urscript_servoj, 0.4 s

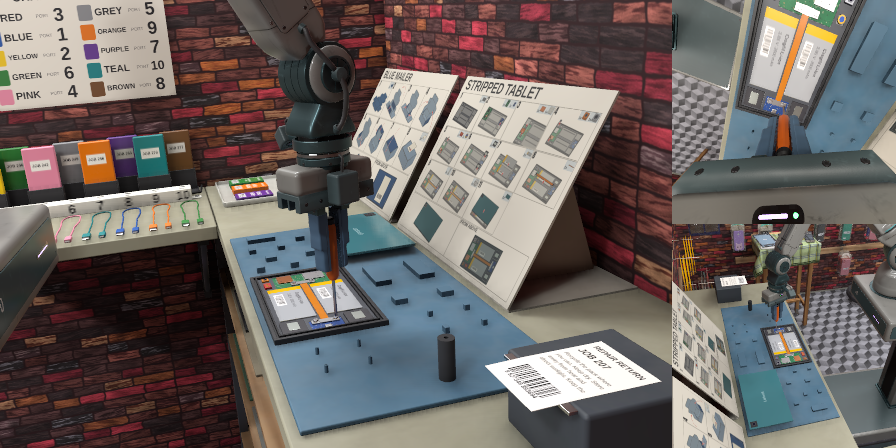R joints 16 40 23 112 -27 33 -92, 530 18 92, 0 1 -100, 89 45 0, 15. Torso joints 571. Base. Camera 406 -747 359, 17 95 -28, 98 -19 -8
servoj([0.2873, 0.7014, 0.4080, 1.9555, -0.4738, 0.5814, -1.6020])
rq_move(220)
set_torso([0.571])
set_base([0.000, 0.000, 0.0000])

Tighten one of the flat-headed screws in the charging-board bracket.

servoj([0.0949, 0.6689, 0.1660, 1.9575, -0.1996, 0.5328, -0.8576])
rq_move(255)
set_base([0.000, 0.000, 0.0005])
